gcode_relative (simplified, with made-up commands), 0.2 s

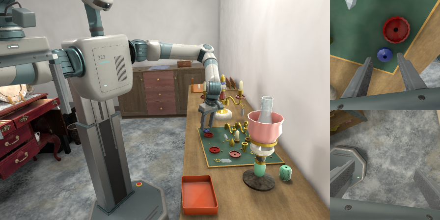R 454 -479 441, 0 0 -100, 0 -100 0, 128. L 446 355 43, -22 9 -97, -39 -92 0, 52. Base. Camera 928 -608 594, -59 72 -37, 79 60 -9

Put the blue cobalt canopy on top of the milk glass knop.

T2 G91 G1 X-1.5 Y1.1 Z-8.2
